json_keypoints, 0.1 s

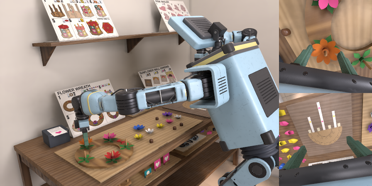R 424 -370 285, 0 0 -100, 0 100 0, 110. L 553 568 62, 0 0 -100, -87 48 0, 68. Base. Camera -467 1177 600, 68 -69 -26, -72 -69 -6
{"right": {"points": [424.0, -369.8, 405.2, 424.1, -434.9, 285.2, 424.1, -304.9, 285.2]}, "left": {"points": [553.1, 567.8, 181.6, 514.6, 589.6, 61.6, 591.8, 546.8, 61.5]}, "base": [0.0, 0.0, 0.000]}

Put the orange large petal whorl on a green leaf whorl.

{"right": {"points": [423.9, -369.9, 405.2, 424.0, -434.9, 285.2, 424.1, -304.9, 285.2]}, "left": {"points": [553.4, 568.7, 176.8, 520.2, 587.7, 56.8, 586.8, 550.8, 56.8]}, "base": [-0.1, 0.2, 0.000]}
